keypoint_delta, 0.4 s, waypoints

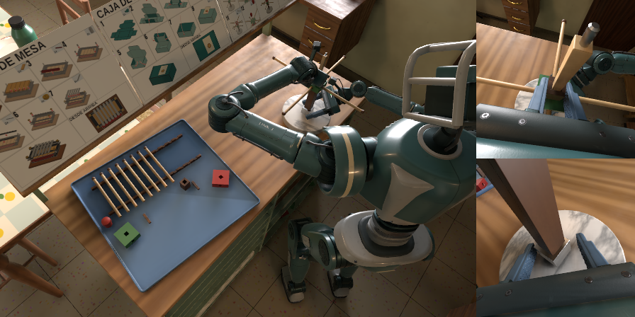R 327 1057 920, -85 52 -6, -7 0 100, 67. L 329 873 917, 50 67 56, 75 -1 -66, 25. Base. Camera 1916, 4 84 54, 100 -4 0

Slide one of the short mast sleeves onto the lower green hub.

R500521498508511501508511501 L499502504510501489491502507 B500500500
